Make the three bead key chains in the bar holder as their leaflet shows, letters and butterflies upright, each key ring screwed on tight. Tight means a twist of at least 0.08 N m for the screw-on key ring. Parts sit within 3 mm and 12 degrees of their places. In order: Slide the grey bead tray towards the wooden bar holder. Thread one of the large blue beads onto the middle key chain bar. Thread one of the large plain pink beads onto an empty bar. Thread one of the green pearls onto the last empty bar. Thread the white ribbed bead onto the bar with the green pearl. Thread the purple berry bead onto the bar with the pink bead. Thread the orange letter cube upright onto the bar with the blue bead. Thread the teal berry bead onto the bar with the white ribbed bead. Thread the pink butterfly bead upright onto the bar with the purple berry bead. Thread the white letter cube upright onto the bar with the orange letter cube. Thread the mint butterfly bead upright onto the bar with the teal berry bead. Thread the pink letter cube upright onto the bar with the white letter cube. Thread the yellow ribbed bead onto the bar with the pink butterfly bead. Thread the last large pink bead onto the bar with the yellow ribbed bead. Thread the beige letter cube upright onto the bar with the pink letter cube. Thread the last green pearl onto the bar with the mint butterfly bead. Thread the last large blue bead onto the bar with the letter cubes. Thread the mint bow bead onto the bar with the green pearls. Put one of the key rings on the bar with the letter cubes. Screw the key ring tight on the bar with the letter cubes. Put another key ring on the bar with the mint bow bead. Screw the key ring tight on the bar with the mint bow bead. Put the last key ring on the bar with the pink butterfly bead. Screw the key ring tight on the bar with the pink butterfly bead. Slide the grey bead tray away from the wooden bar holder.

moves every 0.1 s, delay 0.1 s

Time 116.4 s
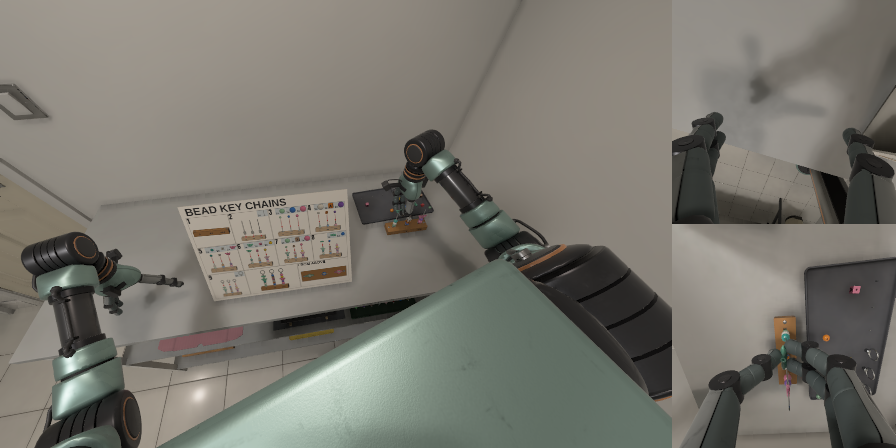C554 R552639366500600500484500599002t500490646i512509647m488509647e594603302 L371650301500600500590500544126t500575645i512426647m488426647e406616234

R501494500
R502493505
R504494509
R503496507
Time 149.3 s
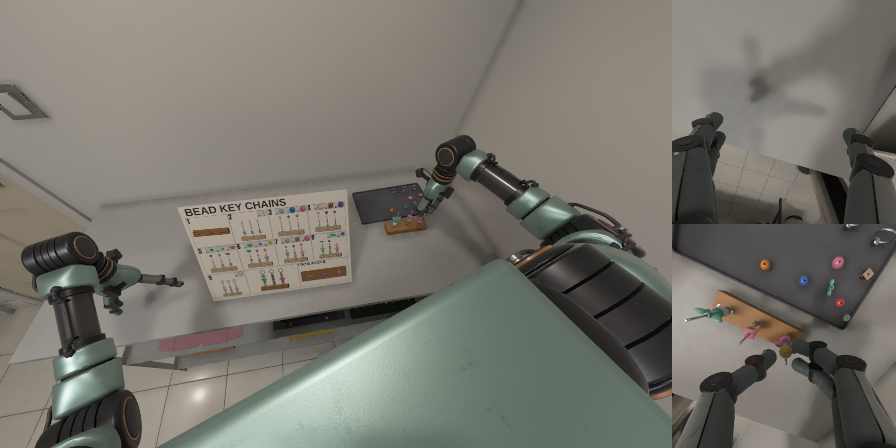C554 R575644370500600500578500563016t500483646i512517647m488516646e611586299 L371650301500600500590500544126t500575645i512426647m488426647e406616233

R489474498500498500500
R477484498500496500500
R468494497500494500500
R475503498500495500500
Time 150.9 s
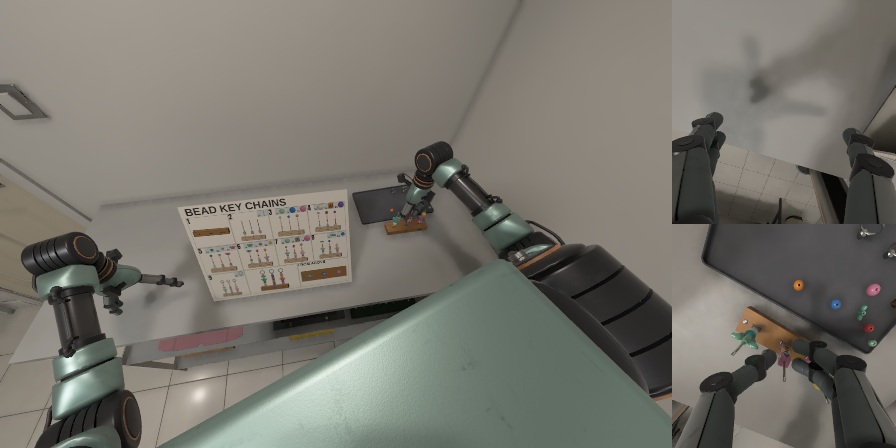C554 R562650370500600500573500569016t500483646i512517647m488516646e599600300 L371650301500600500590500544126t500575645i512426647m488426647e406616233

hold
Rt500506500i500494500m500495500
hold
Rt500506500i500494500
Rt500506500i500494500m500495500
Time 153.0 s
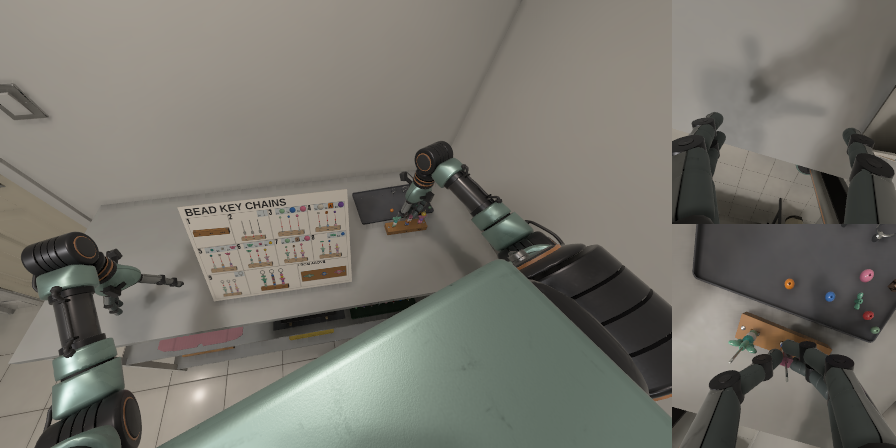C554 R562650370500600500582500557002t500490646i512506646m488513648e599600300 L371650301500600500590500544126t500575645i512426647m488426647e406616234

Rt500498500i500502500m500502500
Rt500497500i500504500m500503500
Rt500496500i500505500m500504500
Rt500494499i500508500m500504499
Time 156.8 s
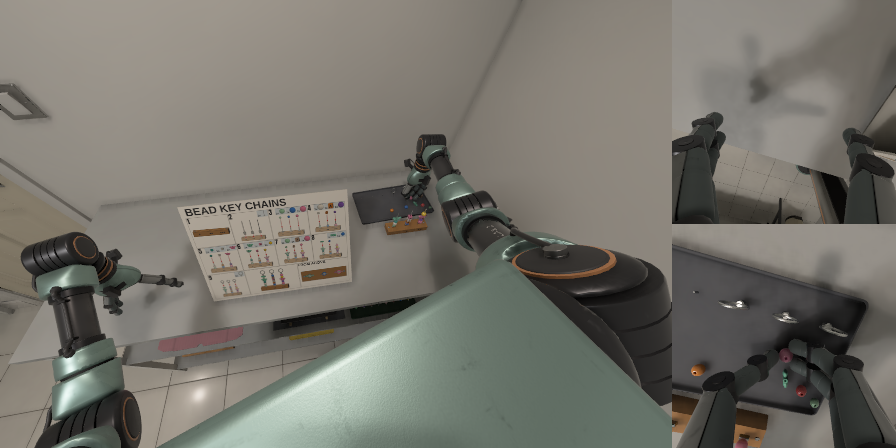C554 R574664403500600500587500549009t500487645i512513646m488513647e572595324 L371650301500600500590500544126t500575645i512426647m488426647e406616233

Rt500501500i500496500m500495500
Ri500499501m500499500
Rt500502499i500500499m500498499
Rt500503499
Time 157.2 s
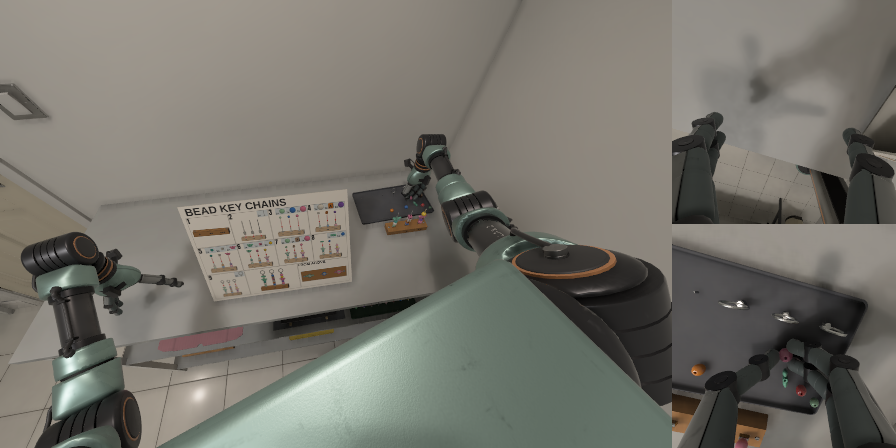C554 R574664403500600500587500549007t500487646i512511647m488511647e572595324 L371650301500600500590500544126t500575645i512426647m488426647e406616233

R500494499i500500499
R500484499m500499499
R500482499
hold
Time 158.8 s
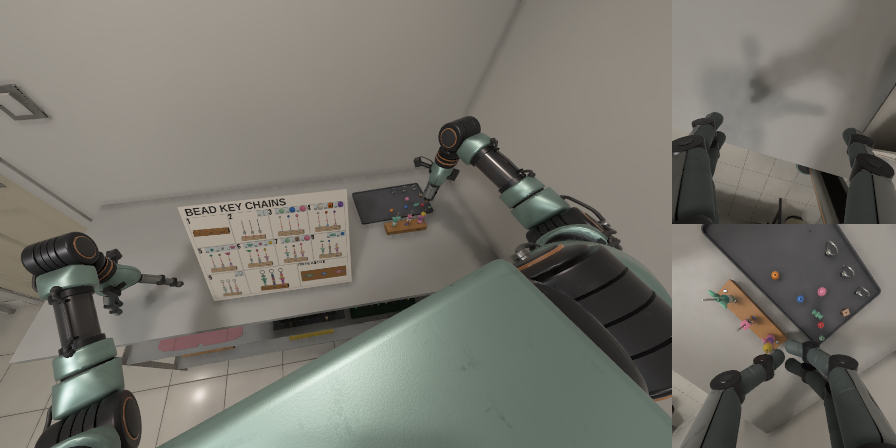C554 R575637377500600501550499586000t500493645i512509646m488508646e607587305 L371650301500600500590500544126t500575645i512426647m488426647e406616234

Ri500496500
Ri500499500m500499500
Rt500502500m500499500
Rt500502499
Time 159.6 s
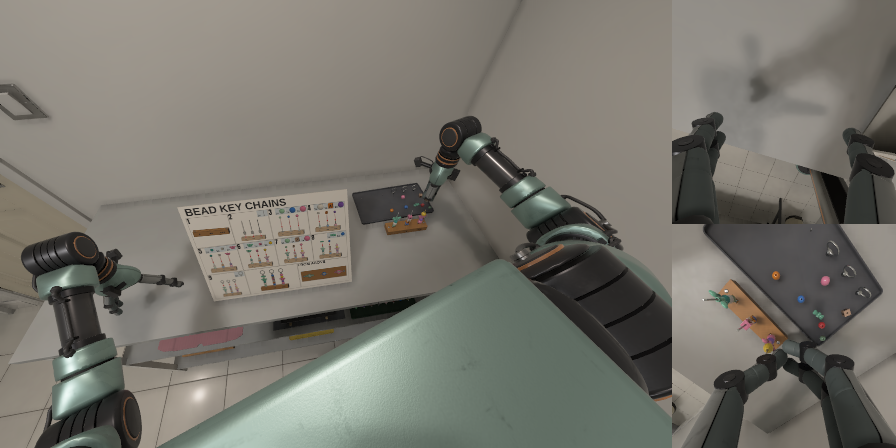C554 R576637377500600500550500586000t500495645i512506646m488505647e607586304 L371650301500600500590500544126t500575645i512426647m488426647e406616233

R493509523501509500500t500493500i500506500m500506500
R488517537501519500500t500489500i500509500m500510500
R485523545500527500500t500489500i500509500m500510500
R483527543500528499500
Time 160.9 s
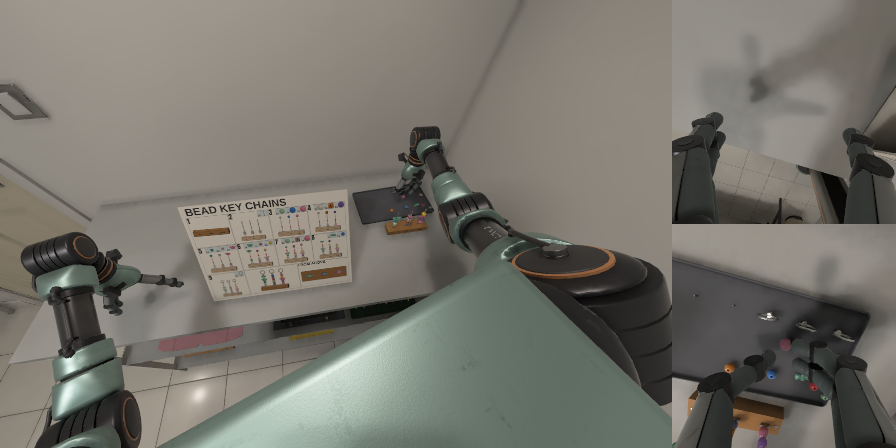C554 R567658404500600500587500549016t500482645i512516646m488516647e570596324 L371650301500600500590500544126t500575645i512426647m488426647e406616233

R500490500
R499482502 L500499499
R496484507
R493491512
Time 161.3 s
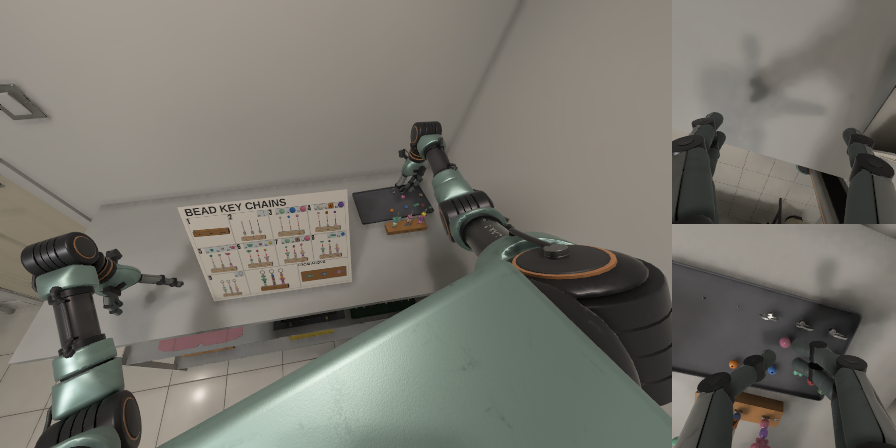C554 R567654405500600501587500549016t500482645i512516646m488516647e570595324 L371650301500600500590500544126t500575645i512426647m488426647e406616233

R492498514
R493502513
R496502506
hold
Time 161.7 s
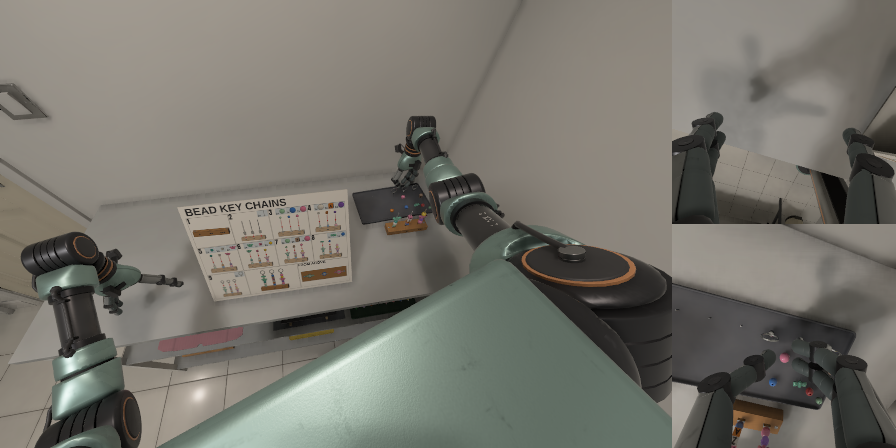C554 R564654411500600500587500549017t500482645i512516646m488516647e564588331 L371650301500600500590500544126t500575645i512426647m488426647e406616233

hold
hold
R494494493500487500500
R489490488500472500500
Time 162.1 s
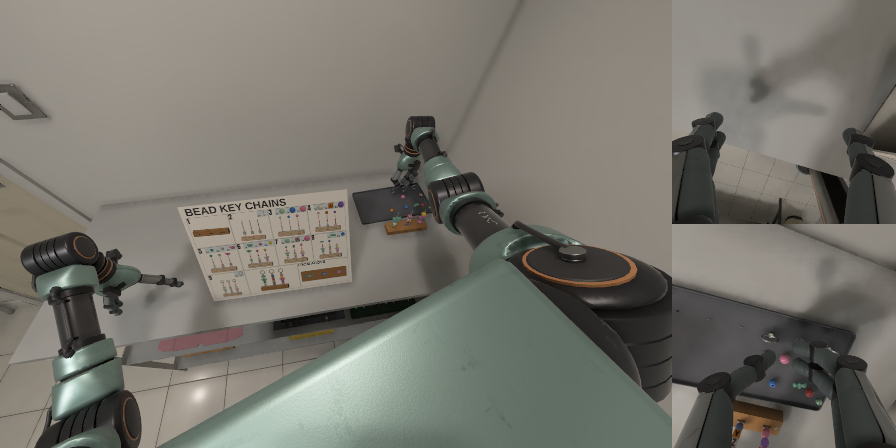C554 R563653411500600500586500551017t500482645i512516646m488516647e563588331 L371650301500600500590500544126t500575645i512426647m488426647e406616233

R487491486500464500500
R488494486500460500500
R488499487500458500500
R488503487500457500500
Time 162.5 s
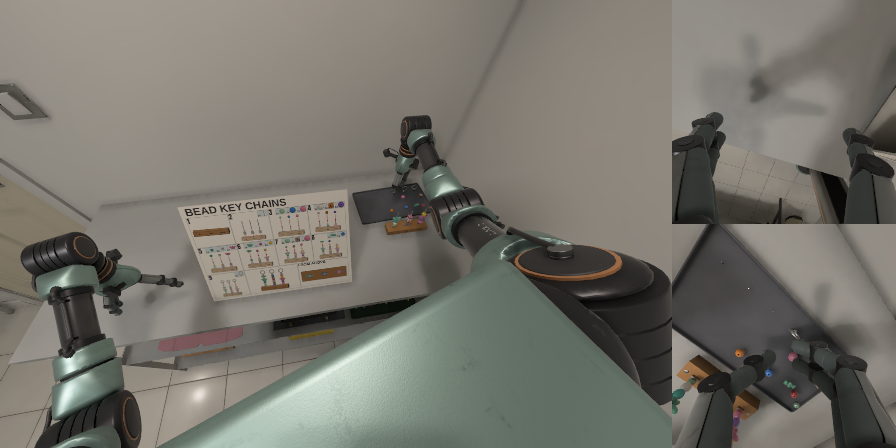C554 R558651405500600501545499589017t500482645i512516646m488516647e566595326 L371650301500600500590500544126t500575645i512426647m488426647e406616233

R488507487500456500500
R489509488499459500500
R489511489499466500500
R491512490500475500500
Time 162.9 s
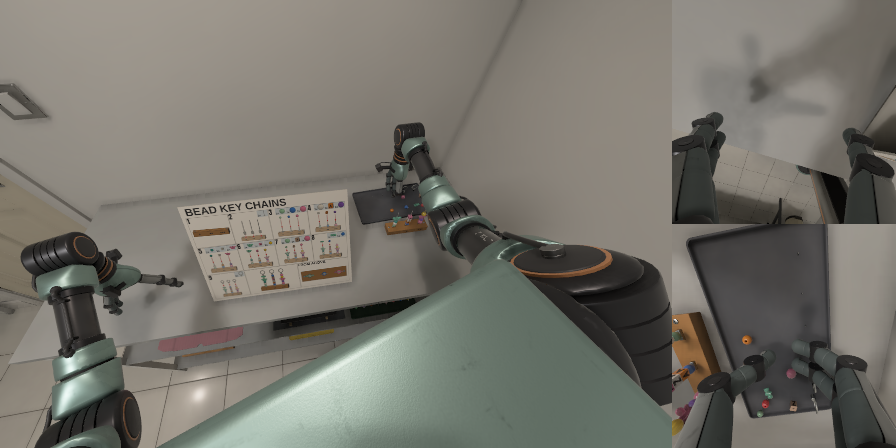C554 R553654401500600500484500599017t500482645i512516646m488516647e566600322 L371650301500600500590500544126t500575645i512426647m488426647e406616233

R495507494500487500500
hold
R500499499500499501500
hold
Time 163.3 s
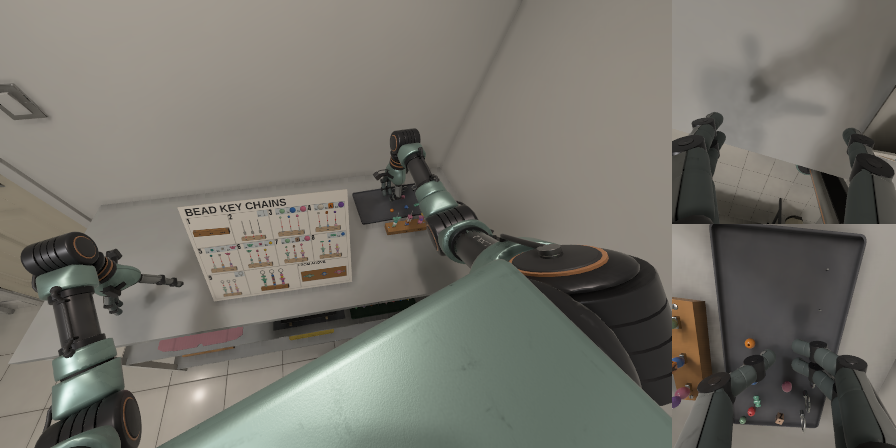C554 R551657399500600500467500594017t500482645i512516646m488516647e565602320 L371650301500600500590500544126t500575645i512426647m488426647e406616233

hold
R507499493500487500500
R514499487500473500500
R517498485500465500500
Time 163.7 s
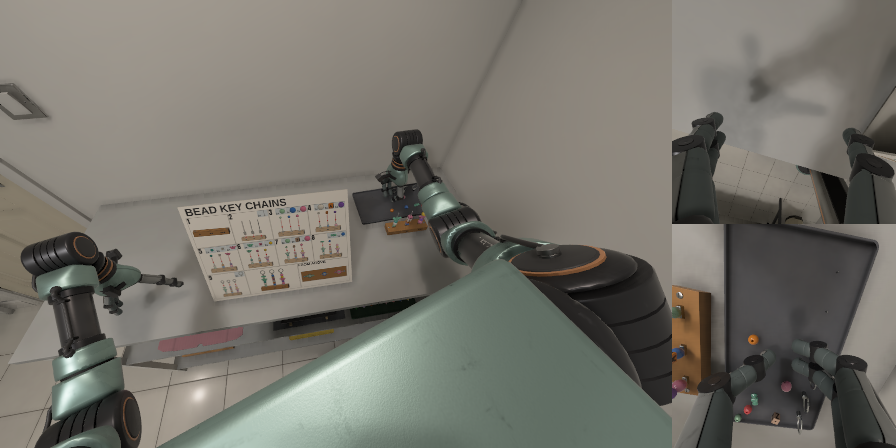C554 R553657397499600500454500589017t500482645i512516646m488516647e567603319 L371650301500600500590500544126t500575645i512426647m488426647e406616233

R516498486500460500500
R515499486500458500500
R515499486500459500500
R514499487500466500500
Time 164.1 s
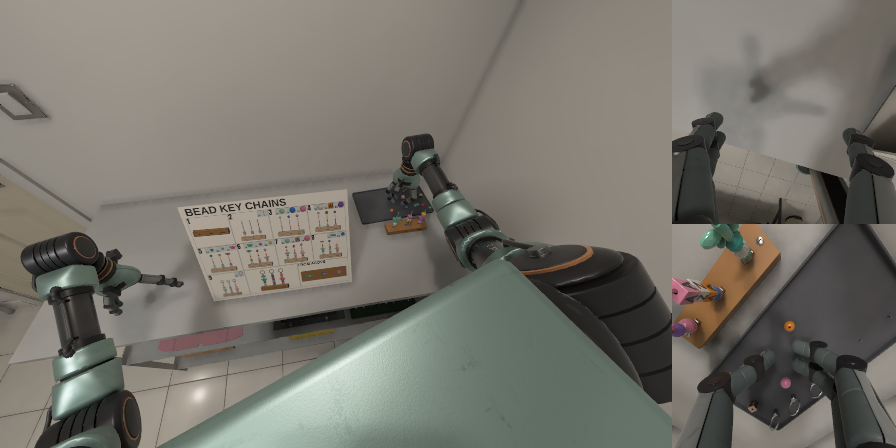C554 R560657391500600500412500547017t500482645i512516646m488516647e575605314 L371650301500600500590500544126t500575645i512426647m488426647e406616233

R513499488500475500500
R509499492500487500500
R503498496500496500500
hold
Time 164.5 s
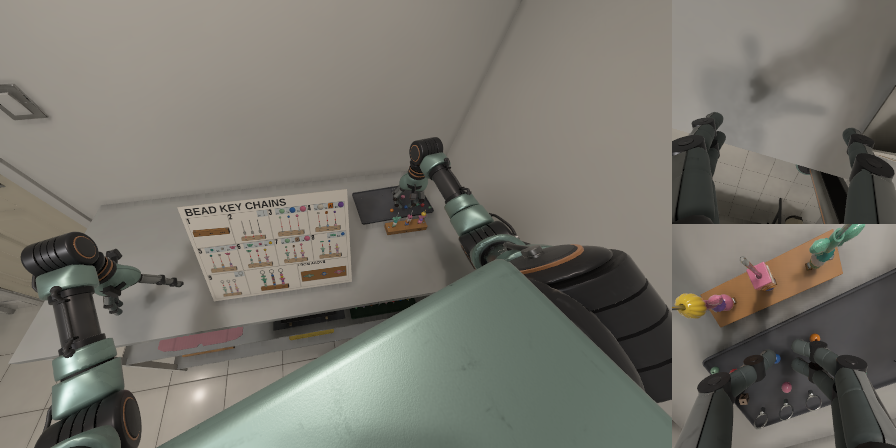C554 R564657388500600500402500518017t500482645i512516646m488516647e582604310 L371650301500600500590500544126t500575645i512426647m488426647e406616234

R500499499
hold
hold
R502494509500489500500t500501500i500499500m500498500
R505489519500477500500t500507498i500495498m500495498
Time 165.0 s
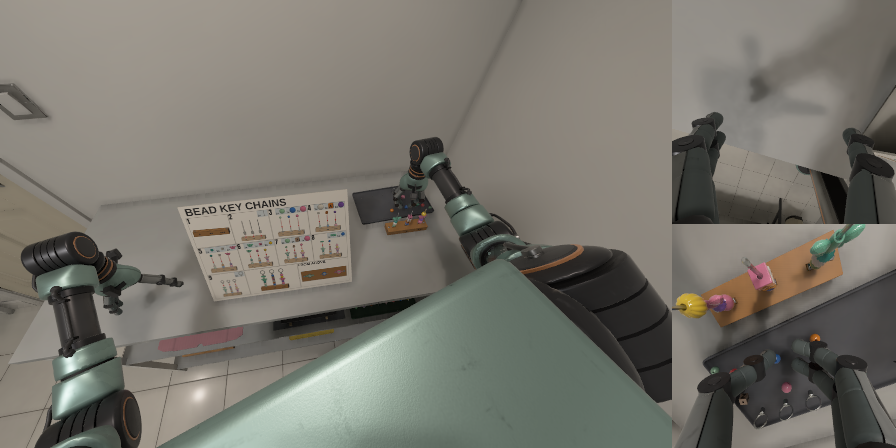C554 R564657387500600500402500518017t500482645i512516646m488516647e583604310 L371650301500600500590500544126t500575645i512426647m488426647e406616233

R505488525500468500500t500502499i500498499m500498499
R505490526500463500500t500507497i500494498m500494498
R505495525501462500500t500500501i500500501m500500501
R505501521501466500500t500505499i500497499m500497499
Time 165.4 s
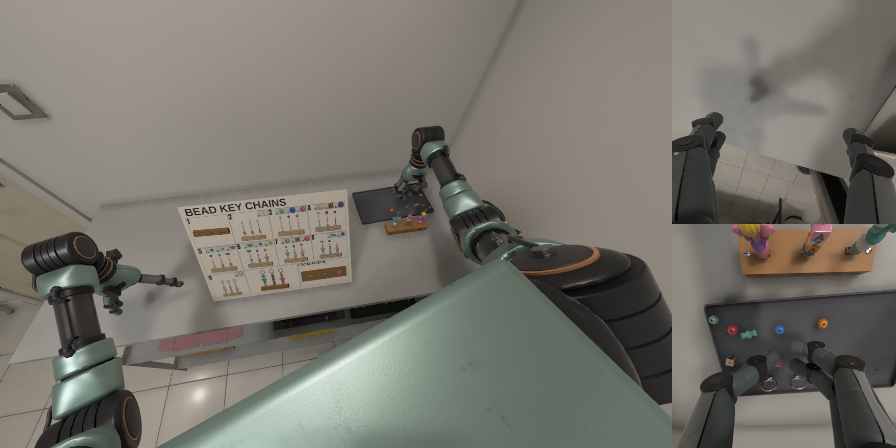C554 R566653398499600499403499474009t500487644i512513645m488512645e576599319 L371650301500600500590500544126t500575645i512426647m488426647e406616233

R504509513501477499500t500496502i500503501m500504501
R501514506501488499500i500502501m500503501
R500510501
hold
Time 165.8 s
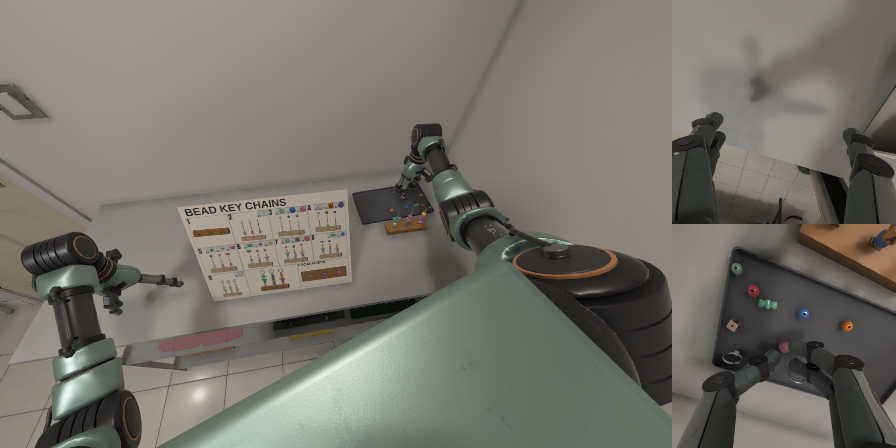C554 R568657404500600500419500442010t500486645i512513646m488513646e570595325 L371650301500600500590500544126t500575645i512426647m488426647e406616233

hold
hold
R500506499
R500513499
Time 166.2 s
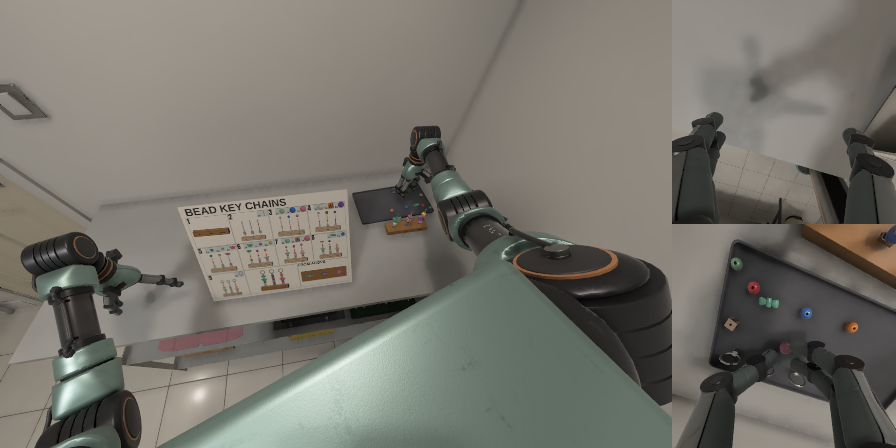C554 R568658405500600500419500441012t500485645i512514646m488514646e570595325 L371650301500600500590500544126t500575645i512426647m488426647e406616233

R500513499
R500509499
R500504498
hold
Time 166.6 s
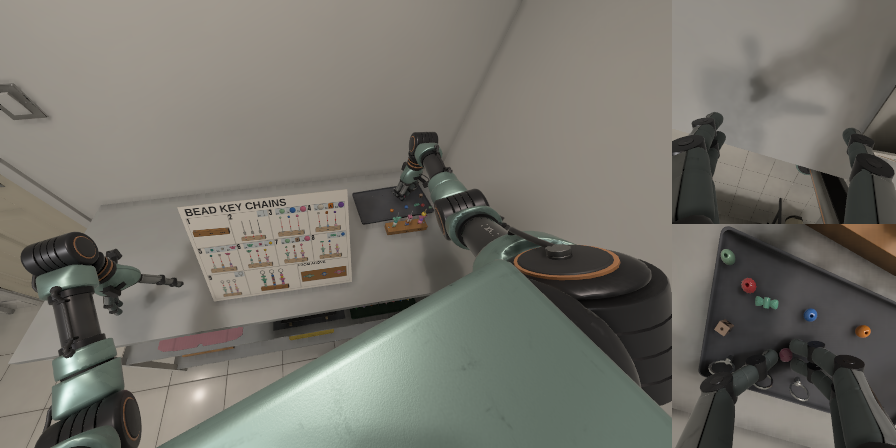C554 R568664405500600500419500442012t500485645i512514646m488514646e568595325 L371650301500600500590500544126t500575645i512426647m488426647e406616233

hold
R502498500
R503498501
R502498501
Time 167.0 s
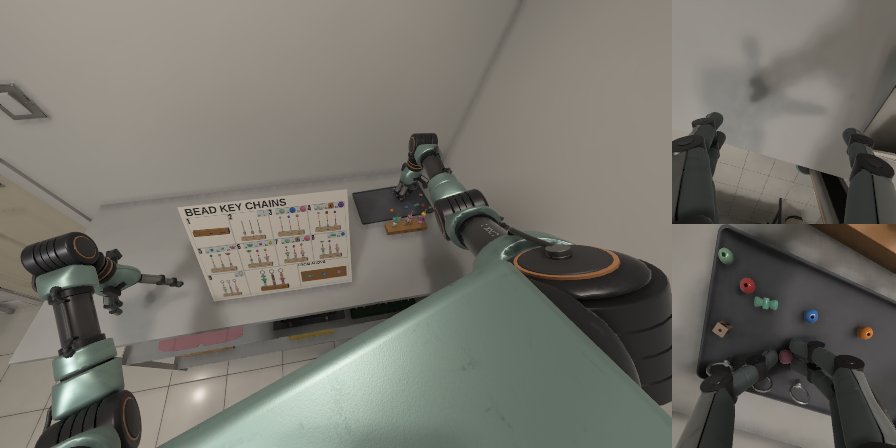C554 R568664405500600500419500442012t500485645i512514646m488514646e568595326 L371650301500600500590500544126t500575645i512426647m488426647e406616233

R502499500
R502499500
R502498501
R502498501
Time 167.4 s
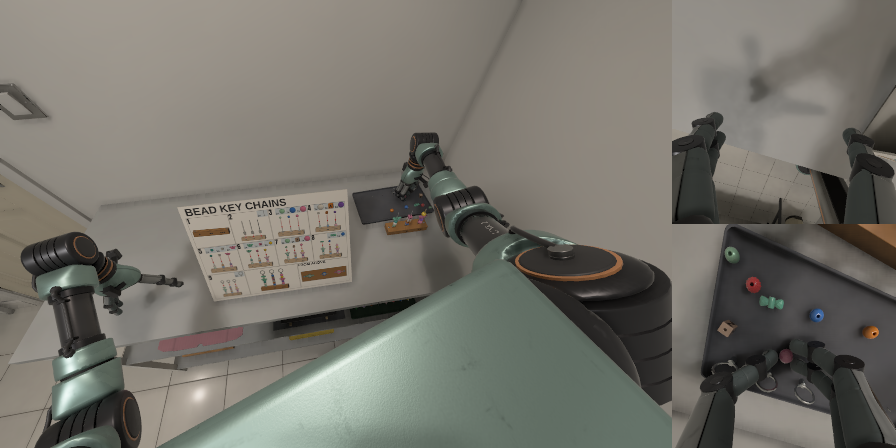C554 R569664406500600500419500442012t500485645i512514646m488514646e567593327 L371650301500600500590500544126t500575645i512426647m488426647e406616233

R502498501
R502498500
R502499500
R502499501
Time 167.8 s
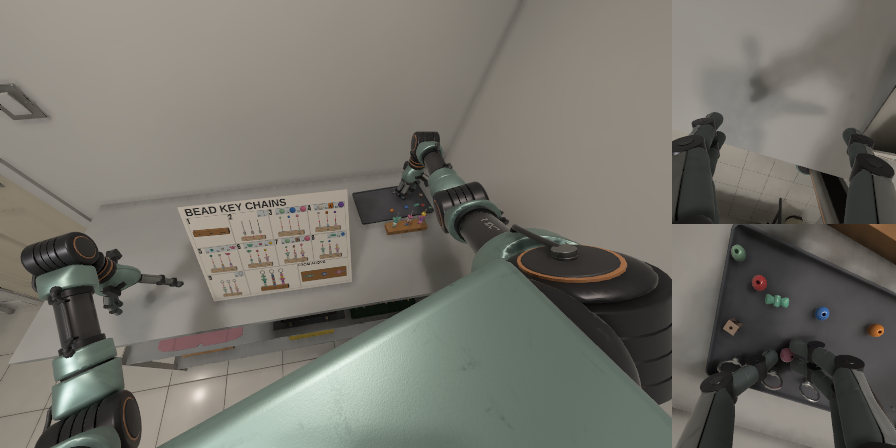C554 R570664407500600500419500442012t500485645i512514646m488514646e567592328 L371650301500600500590500544126t500575645i512426647m488426647e406616233

R502498501
hold
hold
R499497497
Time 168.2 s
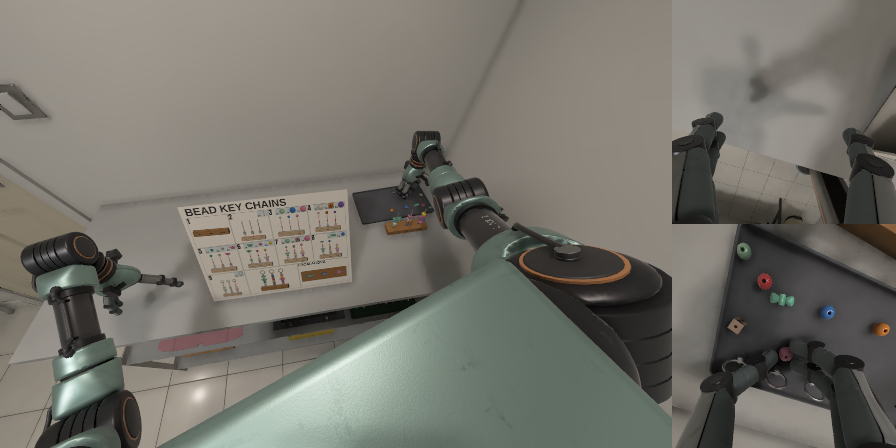C554 R571664408500600500419500442012t500485645i512514646m488514646e566590329 L371650301500600500590500544126t500575645i512426647m488426647e406616233

R499495497
R500487498
R501480500
R501484499
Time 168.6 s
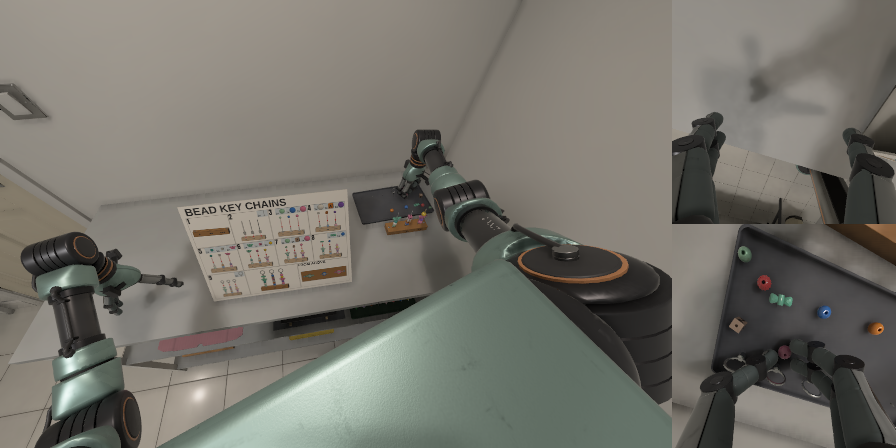C554 R571662407500600500419500442012t500485645i512514646m488514646e567591328 L371650301500600500590500544126t500575645i512426647m488426647e406616233

hold
R500499498
R500499499
hold
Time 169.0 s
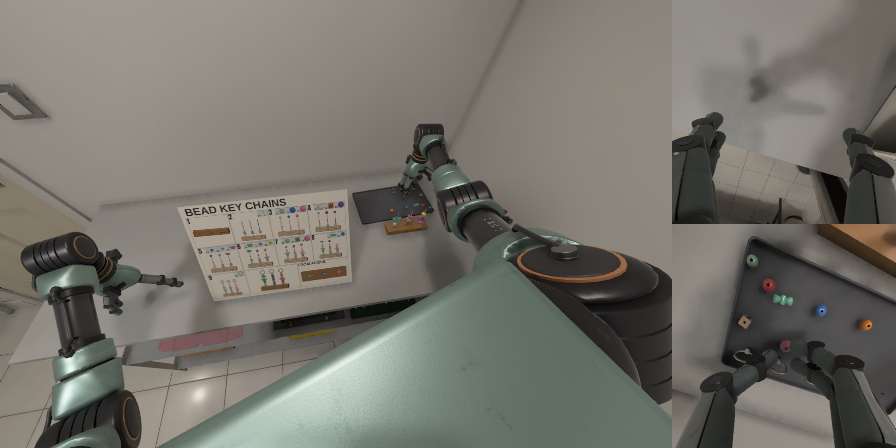C554 R571658408500600500419500442012t500485645i512514646m488514646e568591328 L371650301500600500590500544126t500575645i512426647m488426647e406616233

Rt500498500i500502500m500502500
R500493498500501500500
R500490497500502500500
R500497497500502500500
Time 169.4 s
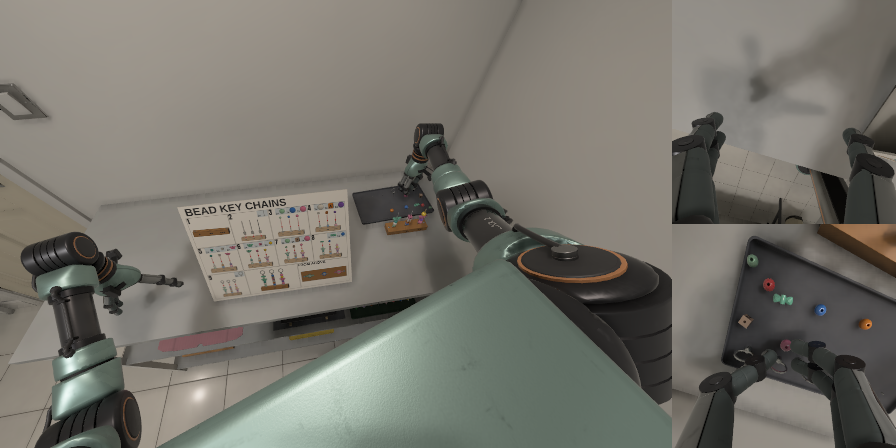C554 R571657408500600500419500442015t500483645i512515646m488515646e569591328 L371650301500600500590500544126t500575645i512426647m488426647e406616233

R500506497
R500505498500501500500
hold
hold
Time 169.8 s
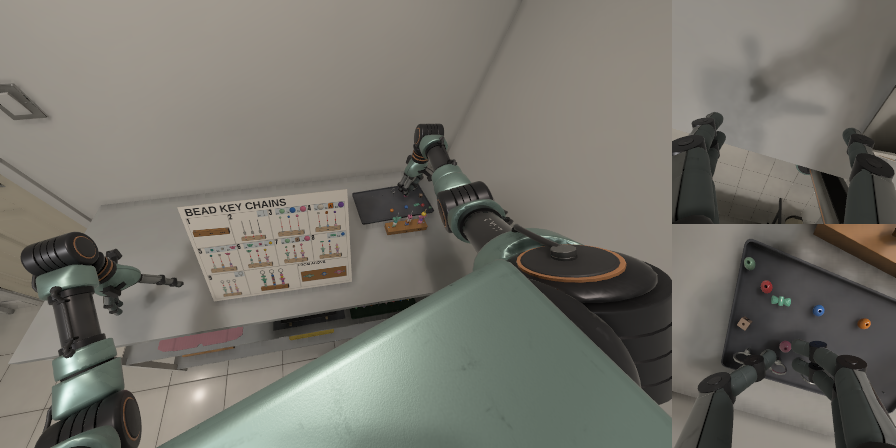C554 R571658407500600500417500444016t500483645i512516646m488516646e569591328 L371650301500600500590500544126t500575645i512426647m488426647e406616233

R499506498
R499513499
R499514499
R500510499
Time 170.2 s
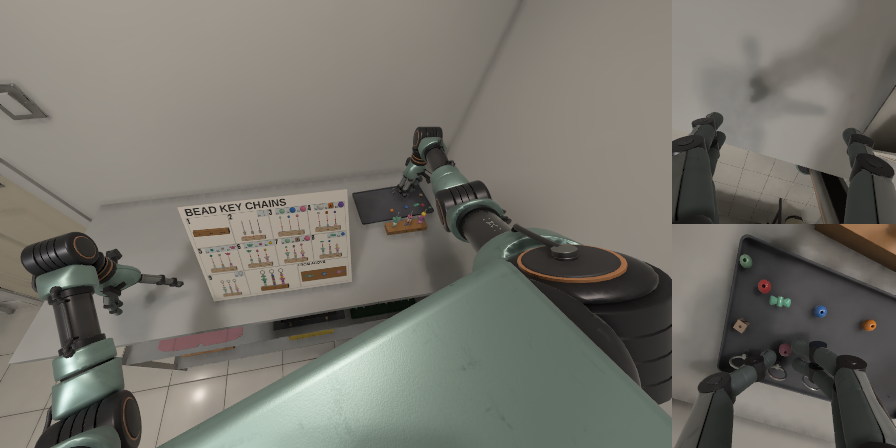C554 R571661407500600500417500444016t500483645i512516646m488516646e567591328 L371650301500600500590500544126t500575645i512426647m488426647e406616233

R501505498
hold
R500499498
hold
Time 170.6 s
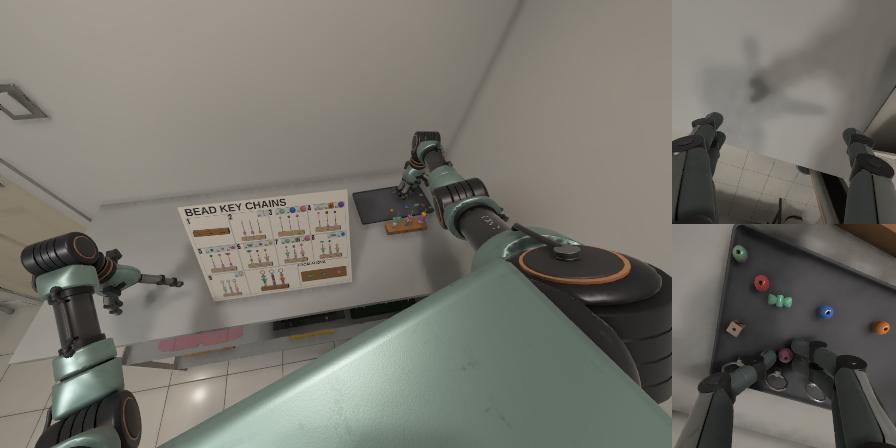C554 R571664407500600500417500444016t500483645i512516646m488516646e566590329 L371650301500600500590500544126t500575645i512426647m488426647e406616233

hold
hold
R500500498
hold
Rt500500501
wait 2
Rt500504500i500496500m500497500
Rt500505500m500496500
Rt500506500i500496500m500496500
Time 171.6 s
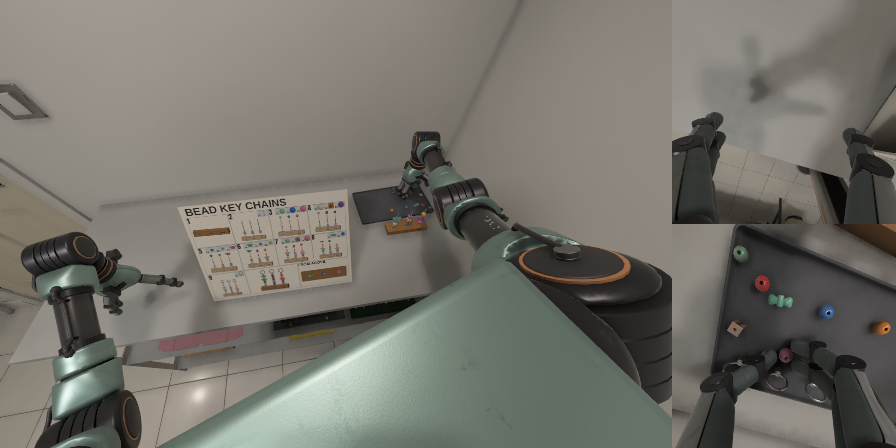C554 R571664408501600500417501444014t500484646i512515646m488515646e566590329 L371650301500600500590500544126t500575645i512426647m488426647e406616233

Rt500506499i500495500m500496500
Rt500507499m500496500
Rt500502499i500495500m500495500
Rt500503498i500499499m500499499
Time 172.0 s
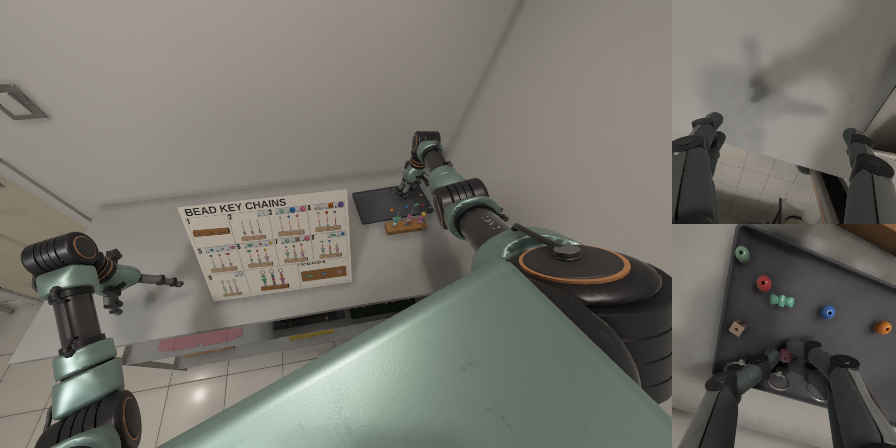C554 R571664408501600500417501444007t500487646i512511647m488511647e566590329 L371650301500600500590500544126t500575645i512426647m488426647e406616233

hold
Rt500504499
R499500498
hold
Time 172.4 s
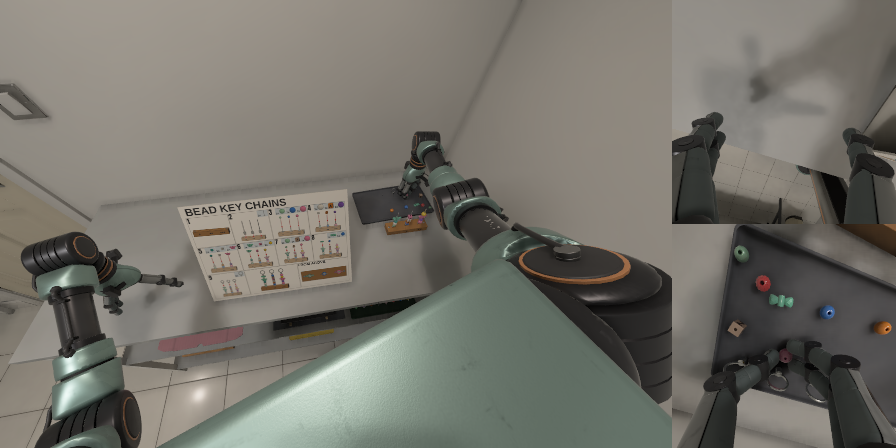C554 R571664408501600500417501444007t500487646i512511646m488512646e566590329 L371650301500600500590500544126t500575645i512426647m488426647e406616233

hold
R499490498
R500481498
R502484499
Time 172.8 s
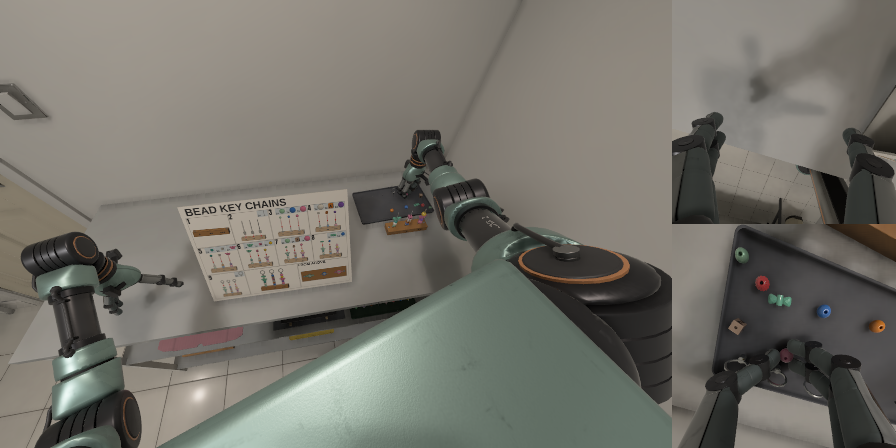C554 R571662407500600500417500444007t500488646i512512646m488512646e567590329 L371650301500600500590500544126t500575645i512426647m488426647e406616233

hold
R499497499
R499498499
hold
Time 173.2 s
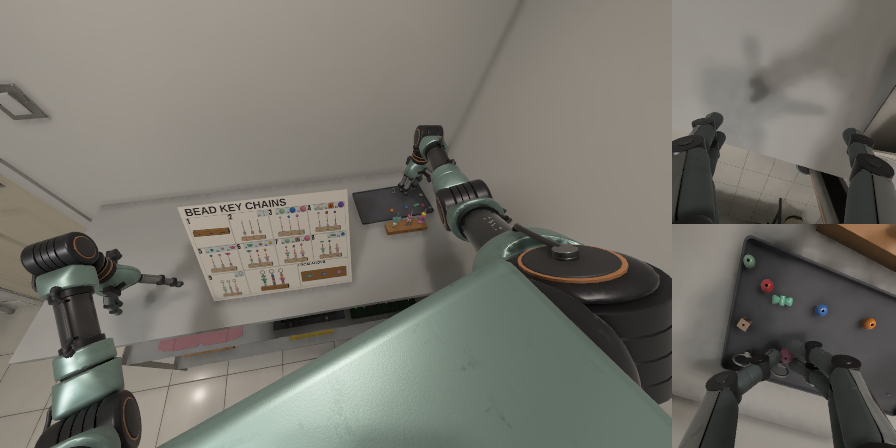C554 R571659408500600500417500444007t500488646i512512646m488512646e568591328 L371650301500600500590500544126t500575645i512426647m488426647e406616233

hold
R501490488500497500500
R502481478500494500500
R504476470500488500500
R504472465500482501500
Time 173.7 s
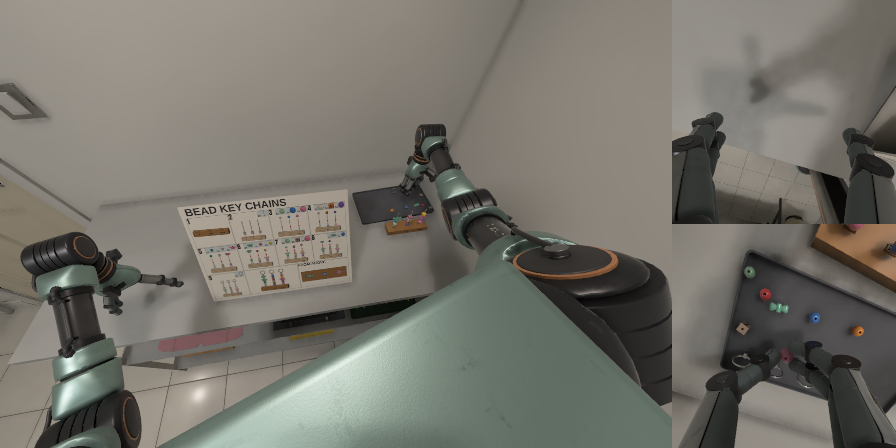C554 R572656403501600500420500441007t500488646i512512646m488512646e573595323 L371650301500600500590500544126t500575645i512426647m488426647e406616233

R504470462500479501500
R504467457500475500500
R504466453499474500500
R504472454499478501500
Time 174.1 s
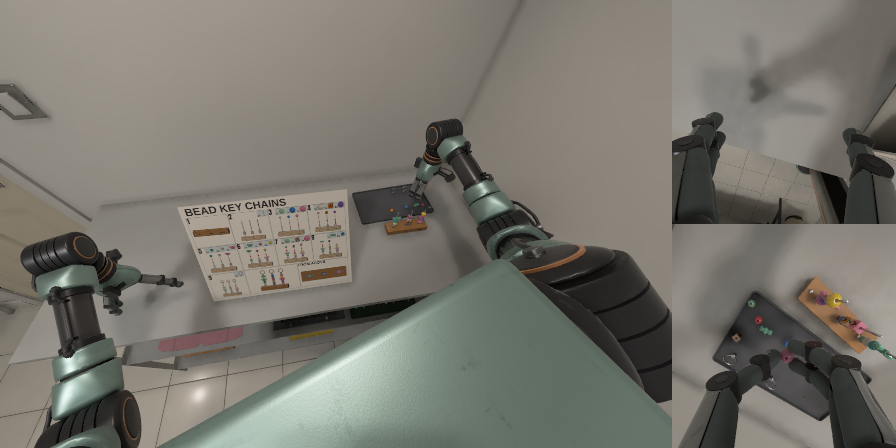C554 R573643387501600501442501418007t500488646i512512646m488512646e593597310 L371650301500600500590500544126t500575645i512426647m488426647e406616233

R504481460499484501500
R502496474499491501500
R500507488
R500506496
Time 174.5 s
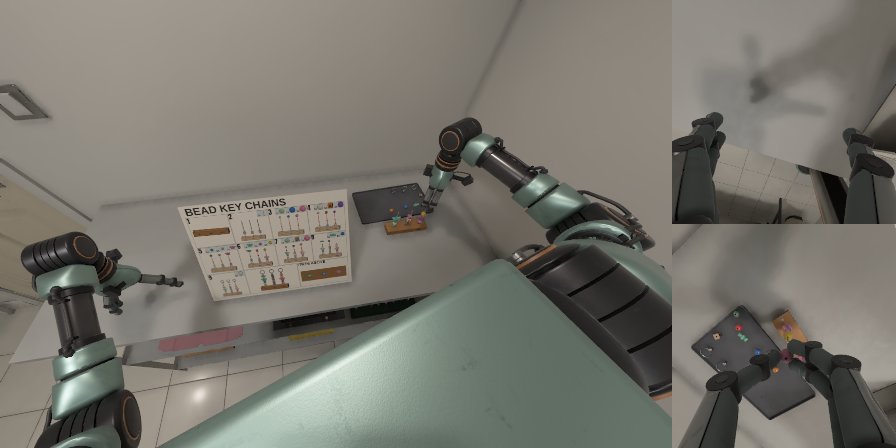C554 R574636372501600501464501407007t500488646i512512646m488512646e613580302 L371650301500600500590500544126t500575645i512426647m488426647e406616234

hold
hold
hold
hold
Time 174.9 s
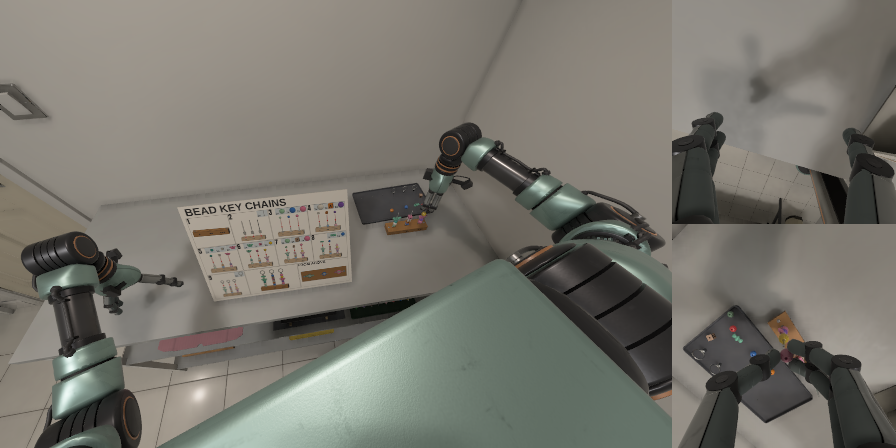C554 R574638371500600500464500407007t500488646i512512646m488512646e613580301 L371650301500600500590500544126t500575645i512426647m488426647e406616233

R501499499
R503502500
R504504501
R503505500
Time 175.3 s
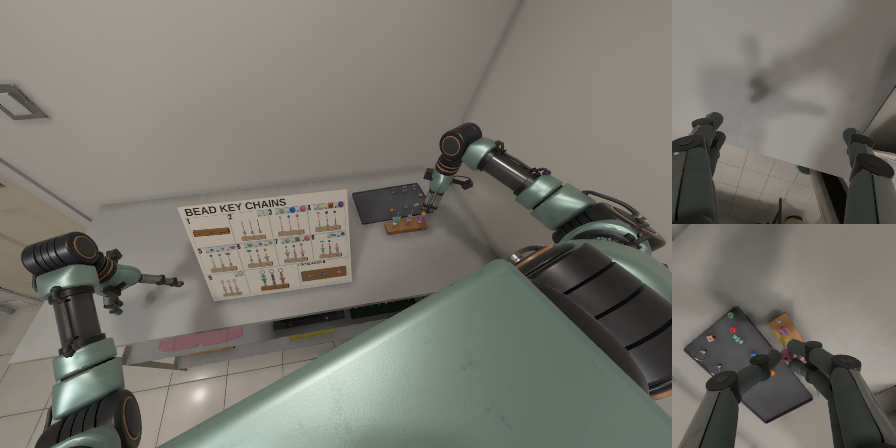C554 R575638371500600500464500407007t500488646i512512646m488512646e613580301 L371650301500600500590500544126t500575645i512426647m488426647e406616234

R501504499500500500500
R500502498
hold
hold
